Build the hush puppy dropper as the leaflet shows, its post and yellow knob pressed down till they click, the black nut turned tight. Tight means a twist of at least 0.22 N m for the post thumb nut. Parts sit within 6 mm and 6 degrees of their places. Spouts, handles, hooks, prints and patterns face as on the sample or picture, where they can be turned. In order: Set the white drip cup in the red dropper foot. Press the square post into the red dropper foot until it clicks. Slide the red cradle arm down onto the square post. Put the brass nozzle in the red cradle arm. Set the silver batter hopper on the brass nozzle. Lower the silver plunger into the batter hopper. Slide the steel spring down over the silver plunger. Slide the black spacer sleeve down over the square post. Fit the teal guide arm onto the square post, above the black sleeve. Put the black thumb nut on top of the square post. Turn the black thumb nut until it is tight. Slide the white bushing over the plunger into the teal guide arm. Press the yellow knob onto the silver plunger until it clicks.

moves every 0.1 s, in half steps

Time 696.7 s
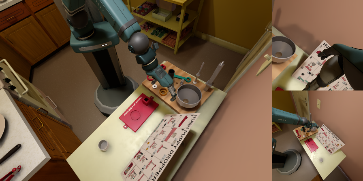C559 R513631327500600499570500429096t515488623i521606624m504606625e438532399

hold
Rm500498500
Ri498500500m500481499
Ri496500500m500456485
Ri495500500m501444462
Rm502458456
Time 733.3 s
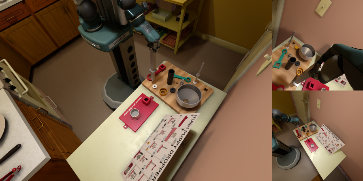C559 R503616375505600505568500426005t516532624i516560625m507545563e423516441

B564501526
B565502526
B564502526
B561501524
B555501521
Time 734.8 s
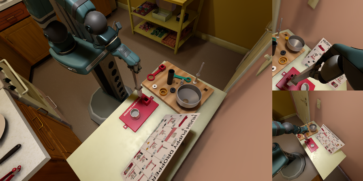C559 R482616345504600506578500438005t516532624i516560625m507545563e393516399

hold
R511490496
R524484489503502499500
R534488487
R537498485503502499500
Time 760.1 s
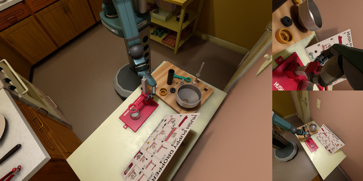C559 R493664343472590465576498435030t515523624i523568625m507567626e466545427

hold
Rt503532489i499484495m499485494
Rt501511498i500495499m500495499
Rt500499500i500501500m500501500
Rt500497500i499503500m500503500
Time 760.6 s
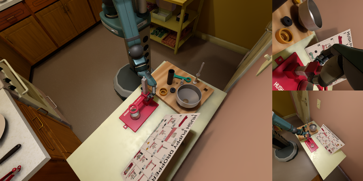C559 R493664343472590465576498435034t515520625i523569626m507569626e466545427

Rt500496500i499505500m500505500
Rt500487499i500516500m500515499
Rt500489500i501513500m500513499
Rt500494500i501508500m499508499
Ri501501500
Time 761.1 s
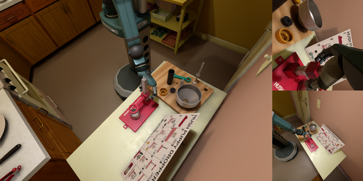C559 R493664343472590465576498435058t515510624i524583626m506583625e466545427

Rt500502500
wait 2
R505482509500498500500t500494500i500506500m500506500
R511462516
R517448525501496498500
R525446533502498496500
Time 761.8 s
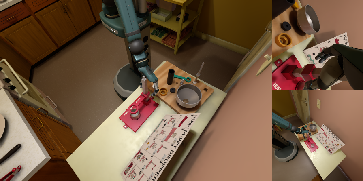C559 R496657346473590465577498437068t515506624i524588626m506588625e465540431

R532458542505504489500
R535472546506512481500
R526488535508518477500
R515502522509522475500
R509508515509524475500
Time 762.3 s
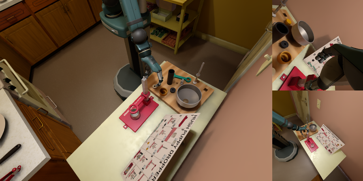C559 R503651356486595472568489427069t515505624i524588626m506588625e466534438

R506510511509524475500
R502510510509526475500
R501512507509526475500
R502512505507524475500
R501512507507524475500
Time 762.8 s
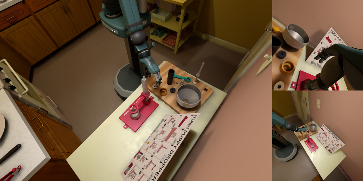C559 R505655359504598481545481413069t515505624i524588626m506588625e466535437

R499512508509524475500
R499512508509524475500
R499512506509524475500
R501514507509524475500
R500514509507524473500
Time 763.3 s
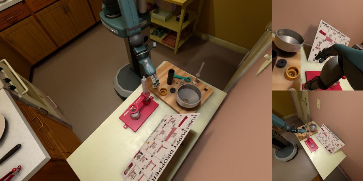C559 R506658361523596486519481404069t515505624i524588626m506588625e467537435

R499514508507524473500
R499514506509524475500
R499514506509522475500
R499516506507522473500
R499518506507524473500
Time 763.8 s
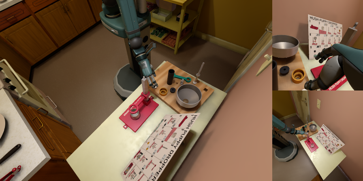C559 R506662363544589485493487401069t515505624i524588626m506588625e468540432

R500520504509522474500
R499524502509520475500
R500526496507518479500
R500530491505516483500
R501530487504512486500
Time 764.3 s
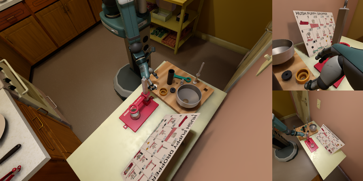C559 R507668362559579482473498404069t515505624i524588626m506588625e470546427

R504526486503508493500
R502516490
hold
hold
hold
R500498500500500500500
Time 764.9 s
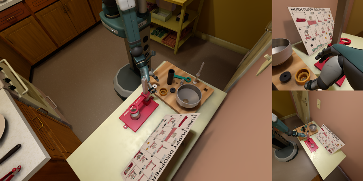C559 R508672360561577481470500405069t515505624i524588626m506588625e471550424

R502502501
R510512498500498500500
R520524494500496500500
R530536491500496500500
R534540493500494500500
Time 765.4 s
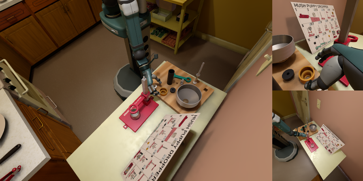C559 R513678359562577483473500404069t515505624i524588626m506588625e474555422

R531536494
R524528495498496499500
R517522496
R512518497500498500500
R507510499
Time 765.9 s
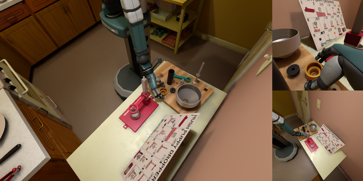C559 R518685357562577484476500403069t515505624i524588626m506588625e478563419

hold
hold
Rt500506500i500496500m500495500
hold
Rm500495500
Rt500505500i500496500m500495500
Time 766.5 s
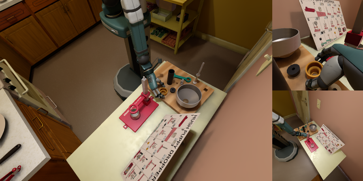C559 R518685357562577484476500403059t515511624i524585626m506583625e478563419

Ri500496500m500495500
Rt500504500i500496500m500495500
Rt500504500i500496500m500495500
Rt500504500i500495500m500495500
Rt500504500i500495500m501500500
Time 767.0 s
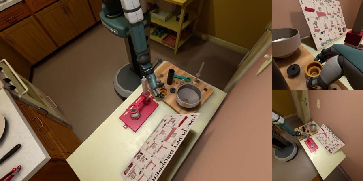C559 R518685357562577484476500403048t515515624i524578626m506578625e478563419

Rt500499500i500494500m500501500
Rt500504499i500498499m500498499
Rt501512499i499495499m500493499
Rt502520497i499492499m500490498
Rt502521497i499490499
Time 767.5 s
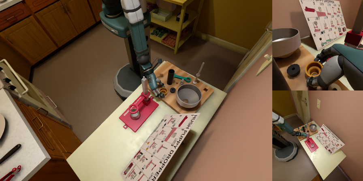C559 R518685357562577484476500403045t515517624i524577626m506577625e478563419

Rt502521496i499489498m500490497
Rm500489498
Rt501520496
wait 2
R500484500
R500470500
R500464500
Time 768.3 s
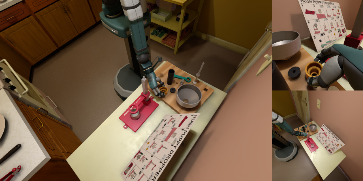C559 R518682357562577484476500403045t514516624i524576625m507576625e477561420

R500462500
R504456495
R509450489
R514438478501498503500
R517426466
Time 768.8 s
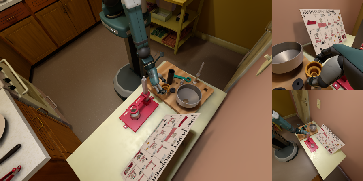C559 R521667353561577485476500403045t514516624i524576625m507576626e475551425

R520418454503500503500
R518414444503500503500
R508416436503502503500
R497420431503504503500t503521496m499490497
R477430431503506503500
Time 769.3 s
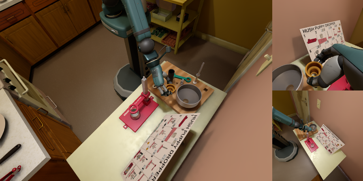C559 R523645337559580487474502403045t515516624i524576625m506576625e471543430

R458438432503510503500
R439452434502514501500
R424464439500516500500
R413484449500516500500
R406498461499518497500
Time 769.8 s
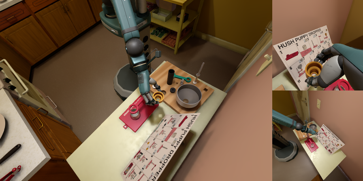C559 R504636321556581480461504408045t515516625i524576625m506576625e463543428

R402514475497518497500
R401526487494518498500
R407538503493516497500
R417546516493514497500
R434548521494512498500
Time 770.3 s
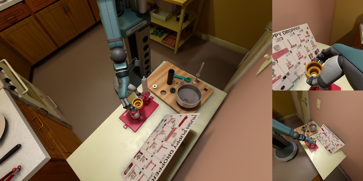C559 R480646320554577468448501415045t515516625i524576625m506576625e454544424

R453546519496508498500
R469540515498506499500
R481530509
R489514504
hold
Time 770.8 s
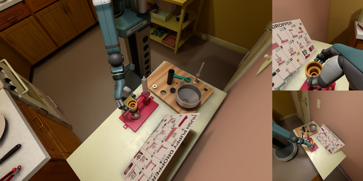C559 R473654323554577465445500416045t515516625i524576625m506576625e452547422

R499498502
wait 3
Rt501521496
hold
hold
R500504500501498503500
R499512497504496506500
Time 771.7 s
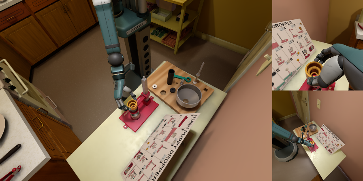C559 R473654323553577465446500416045t515516624i524576625m506576625e452547421

R498514499502496505500
R498514499501498503500
R499514502
R499518502
R500520500
